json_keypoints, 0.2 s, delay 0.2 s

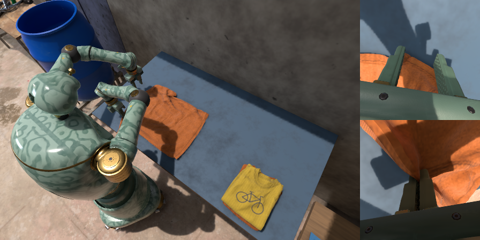R 333 113 33, -1 -33 -94, 1 -94 33, 2. L 549 194 60, 0 0 -100, 100 1 0, 43. Base. Camera 73 -610 1020, 37 37 -85, 61 -79 -8
{"right": {"points": [333.5, 152.8, 145.9, 332.5, 123.8, 28.9, 332.7, 102.5, 36.4]}, "left": {"points": [548.5, 194.1, 180.4, 580.3, 194.6, 60.5, 517.4, 193.7, 60.3]}, "base": [0.0, 0.0, 0.000]}

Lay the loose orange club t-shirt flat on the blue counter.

{"right": {"points": [333.5, 152.8, 145.8, 332.5, 122.4, 29.3, 332.7, 103.6, 36.0]}, "left": {"points": [569.4, 181.2, 214.0, 603.1, 181.5, 94.1, 536.2, 180.5, 94.0]}, "base": [0.0, 0.1, 0.000]}
